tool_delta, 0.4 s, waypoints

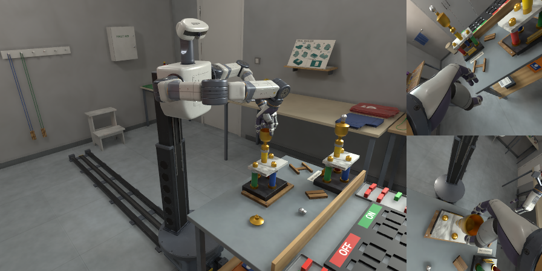R 280 470 1138, 13 96 -24, -46 28 85, 55, tips 15 12 124, 24 82 125, 6 82 125, -10 40 63, -21 39 57. L 371 573 1473, 0 100 0, -68 0 73, 35, tips 15 -22 124, 24 -72 125, 6 -72 126, -10 -40 66, -21 -39 60. Base. Camera 775, -1 38 92, 100 3 0

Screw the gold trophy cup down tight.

R499499500501530607485t501511499i499493499m500493499r500500496l500501497 L500500500500500500501t500501500i500500500m500500500r500500500l500500499 B500500500
